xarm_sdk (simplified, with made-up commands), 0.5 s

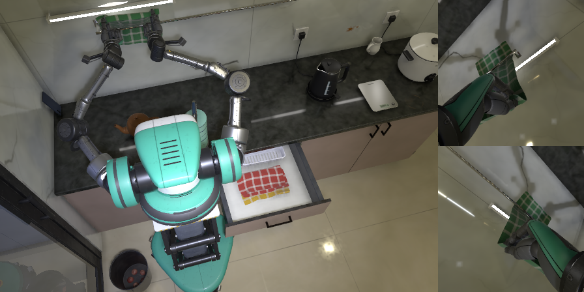R 613 -51 1574, 88 0 47, 47 -1 -88, 0, tips 15 41 125, 26 47 125, 6 51 126, -10 43 56, -22 42 51. L 612 148 1575, 88 0 48, -48 1 88, 0, tips 18 -41 125, 21 -53 126, 6 -47 125, -10 -43 56, -22 -42 51. Base. Camera -633 -13 2518, 50 -13 -85, -25 -97 -1
right.set_servo_cartesian([613.0, -50.6, 1574.4, -61.8, -0.3, -90.3])
right.set_gripper_position(0)
right.move_thumb(14.8, 40.8, 125.4)
right.move_index(25.5, 47.3, 124.7)
right.move_middle(6.1, 50.6, 125.7)
right.move_ring(-9.9, 43.2, 56.1)
right.move_little(-21.9, 41.9, 51.2)
left.set_servo_cartesian([612.4, 147.9, 1575.0, 61.4, 0.2, 89.7])
left.set_gripper_position(0)
left.move_thumb(17.9, -41.1, 124.7)
left.move_index(20.7, -53.0, 126.1)
left.move_middle(6.0, -46.6, 125.4)
left.move_ring(-9.7, -43.1, 55.8)
left.move_little(-21.8, -41.5, 50.9)
base.move(0.0, 0.0, 0.0)

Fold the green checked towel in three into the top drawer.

right.set_servo_cartesian([597.9, -51.6, 1627.0, -60.3, 0.2, -90.3])
right.move_thumb(18.1, 72.2, 109.8)
right.move_index(18.9, 34.8, 119.2)
right.move_middle(4.9, 37.2, 116.8)
right.move_ring(-10.3, 42.7, 55.6)
right.move_little(-21.3, 41.0, 51.4)
left.set_servo_cartesian([597.8, 148.9, 1627.9, 60.0, -0.1, 89.6])
left.move_thumb(18.7, -70.6, 110.4)
left.move_index(19.3, -36.5, 119.6)
left.move_middle(4.2, -32.8, 116.7)
left.move_ring(-9.8, -43.4, 55.6)
left.move_little(-21.5, -41.5, 50.9)
base.move(0.1, 0.0, 0.0)
